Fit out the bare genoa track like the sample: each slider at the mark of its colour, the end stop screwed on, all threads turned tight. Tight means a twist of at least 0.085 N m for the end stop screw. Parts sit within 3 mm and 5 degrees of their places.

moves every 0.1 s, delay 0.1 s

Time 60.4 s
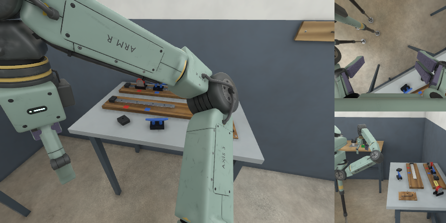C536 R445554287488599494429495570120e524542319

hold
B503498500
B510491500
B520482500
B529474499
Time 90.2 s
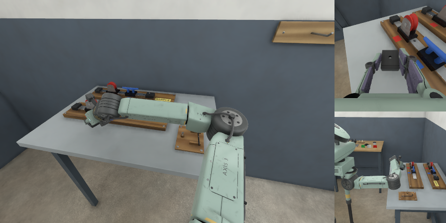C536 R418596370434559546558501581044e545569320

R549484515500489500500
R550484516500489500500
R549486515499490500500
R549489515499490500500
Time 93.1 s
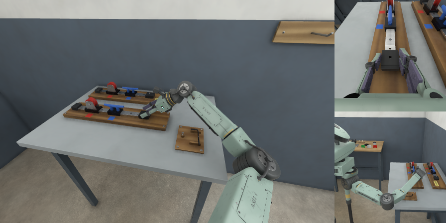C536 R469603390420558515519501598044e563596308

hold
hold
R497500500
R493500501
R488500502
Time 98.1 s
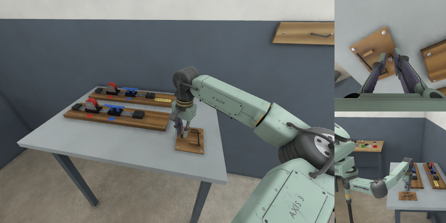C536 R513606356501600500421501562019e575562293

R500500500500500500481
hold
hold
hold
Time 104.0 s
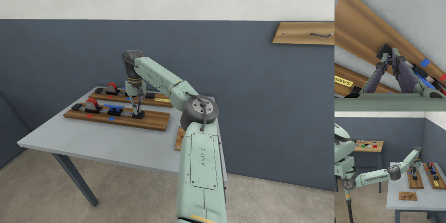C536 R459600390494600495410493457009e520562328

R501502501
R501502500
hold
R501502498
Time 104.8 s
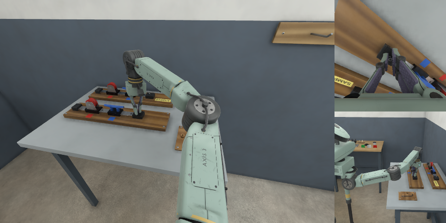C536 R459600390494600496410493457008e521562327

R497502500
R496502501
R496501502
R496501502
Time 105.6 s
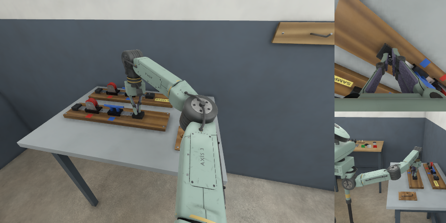C536 R458600390495600495410494458008e519562328

R500501499
R500502499
R501502499
hold
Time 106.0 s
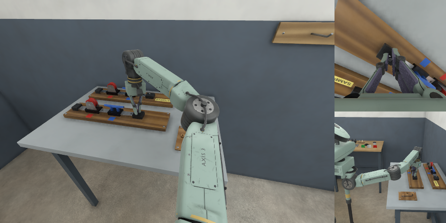C536 R459600390494600496409493459008e520562327

R501502500
hold
R500501501
R501502501
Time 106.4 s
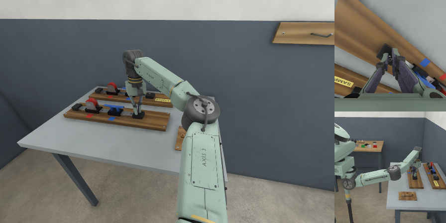C536 R459600390494600495409493458008e520562328

hold
R501502502
hold
R501501500
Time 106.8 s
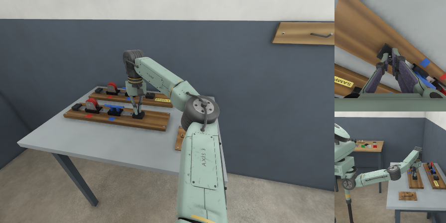C536 R459600391494600495409493458008e520562328

R501500499
R501500500
R501501501
R501502501
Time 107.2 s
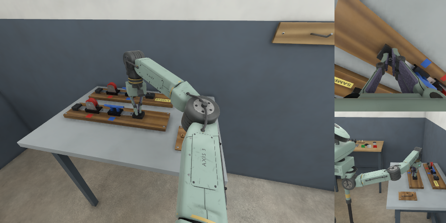C536 R459600390494600495409493458007e521563328

R500503500
R500504500
R500504500500500500500
R500503500
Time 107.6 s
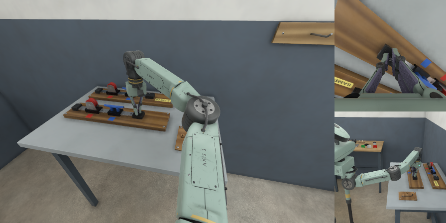C536 R459600390494600496409492458007e521563328

hold
R500502500500500500500
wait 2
R501502500
R500502500
R499502499
R499502500
R499502501
hold
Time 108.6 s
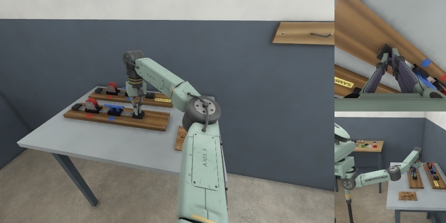C536 R459600390494600496409492459007e521563328

hold
R500502502
R501502502
R501502501
hold
R501502500
R502502500
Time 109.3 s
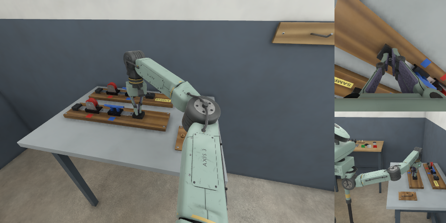C536 R459600390494600495409492458007e521563328

R501502499
hold
R501502498
R500502498
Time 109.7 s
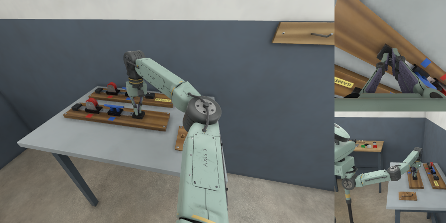C536 R459600390493600496409492458007e522563327

R499502498
R499501499
R499502500
hold
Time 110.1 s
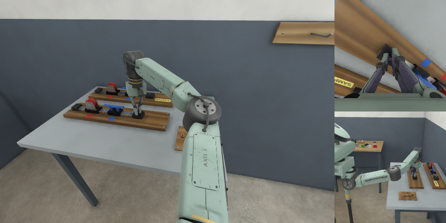C536 R459600390494600496409492459007e521563327

R499502501
hold
hold
hold
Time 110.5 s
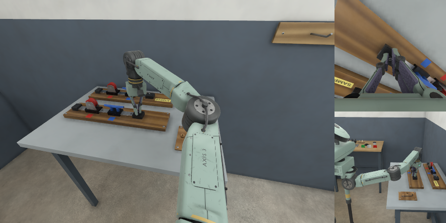C536 R459600390494600496409492459007e521563328

R500500500
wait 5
R499500500503500497500
R499500500505504494500
R497501500503524495500
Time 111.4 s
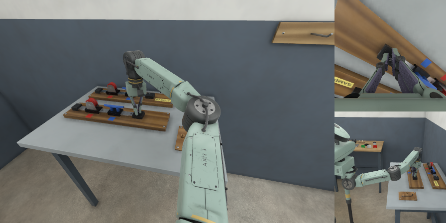C536 R459600390497600498409496459007e521561327

R496501500501545498500
R496501501500556500500
R496501501500559500500
R496501502500561500500
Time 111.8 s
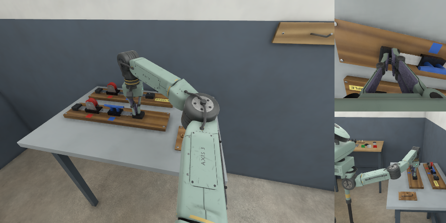C536 R458600390500600500402500520007e519559327

R496501503500561501500
R497501504501559501500
R497501504501559500500
R498501505500559500500
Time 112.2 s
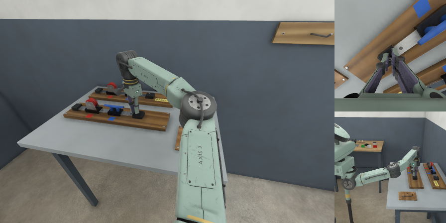C536 R456600391500600500453500588007e517558327

R499501505500556501500
R500502503500543500500
R500502501500528500500
R500502501500521500500
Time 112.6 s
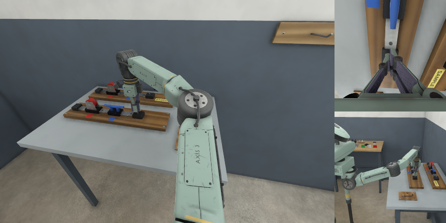C536 R456600392500600500522500598000e516556327

R501502501500520500500
R501502501500520500500
R501502502500522500500
R502502502500535500500
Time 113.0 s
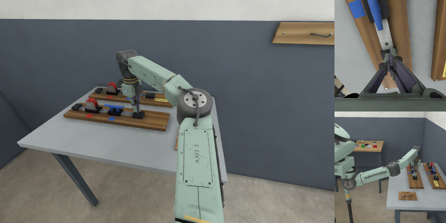C536 R456600393500600500550500587000e515556327

R502502503500549500500
R503502503500556500500
R504502502500559500500
R505502501500559500500
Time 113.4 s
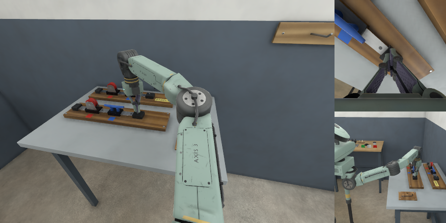C536 R457600394500600500594500533000e515554326

R504502500500548500500
R502502500500525500500
R501502500
hold
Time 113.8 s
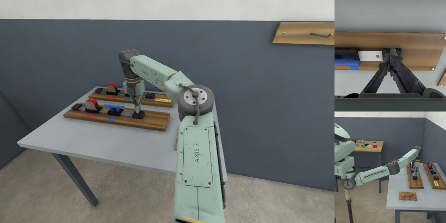C536 R458600394500600500598500480000e516553326

R500500500500500500500
hold
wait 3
R500500500500500500520
hold
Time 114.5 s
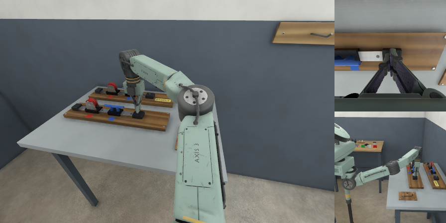C536 R458600394500600500598500480000e516553326

hold
hold
hold
hold
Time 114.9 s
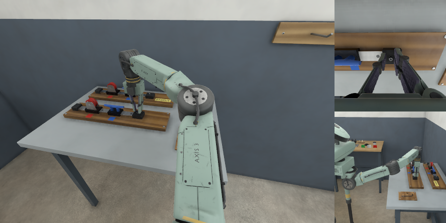C536 R458600394500600500598500479020e516553326

R500499500500499500500
R500495500500498500500
R500491500500495500500
R500488500500488500503
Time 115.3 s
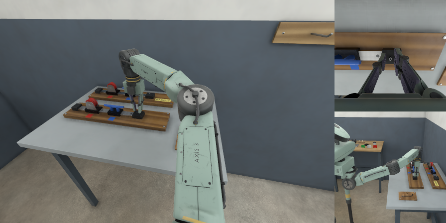C536 R458598394500600500599500483020e516552325

R500489499500480500500
R500493499500473500500
R500498499500469500500
R500500499500465500500
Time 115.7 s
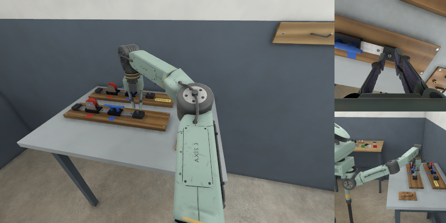C536 R459595393500600500598500519023e515552325

R500500499500465500500
R500500499500465500500
R500500499500465500500
R500499499500465500500
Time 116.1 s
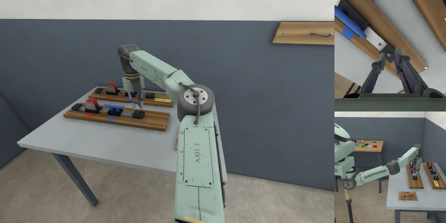C536 R458595393500600500580500560023e516553326

R500499499500466500500
R500500499500465500500
R500500499500465500500
R500499499500465500500
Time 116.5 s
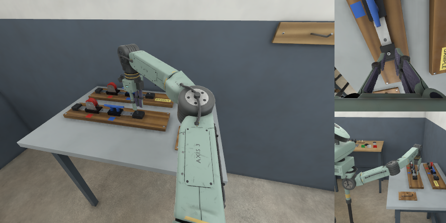C536 R458595393500600500534500594023e516554326

R501499498500465500500
R501500498500465500500
R500500499500465500500
R499500499500465500500
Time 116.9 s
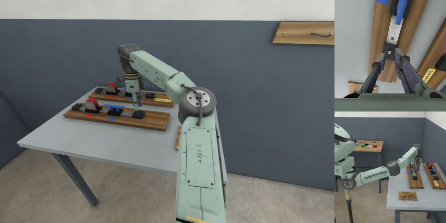C536 R459594392500600500484500599023e517555326

R500500499500465500500
R501500499500466500500
R500499499500466500500
R499499499500465500500
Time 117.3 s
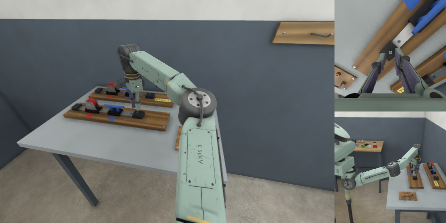C536 R459594392500600500438500578023e517556326

R499499499500464500500
R500500499500465500500
R501500499500465500500
R501500499500466500500
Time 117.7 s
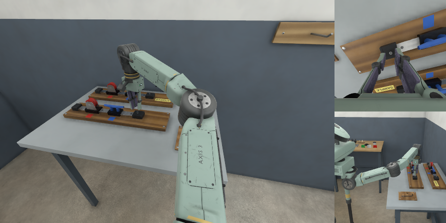C536 R459594391500600500407500537023e517557327

R500500498500465500500
R500500498500465500500
R500499499500466500500
R500499499500469500500
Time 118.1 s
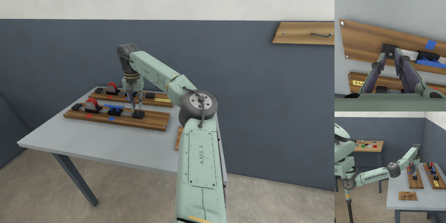C536 R459594390500600500401500488023e518557327

R500500499500473500500
R500500500500481500500
R500500500500488500500
hold
